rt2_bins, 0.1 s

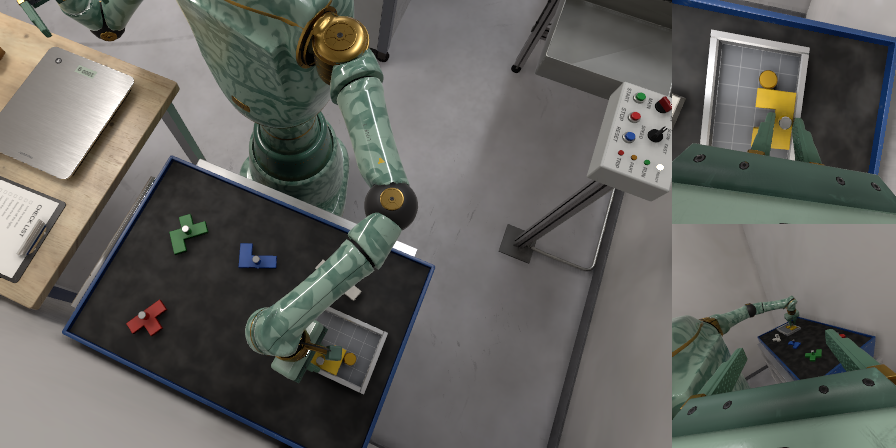R 307 -191 1284, 27 96 -7, 96 -28 -4, 110. L 522 534 997, -5 37 -93, 99 14 1, 25. Base. Camera 526 580 1963, -25 -19 -95, -60 80 0

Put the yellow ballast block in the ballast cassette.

0 128 128 128 128 128 128 0 128 128 128 128 128 128 185 128 128 128
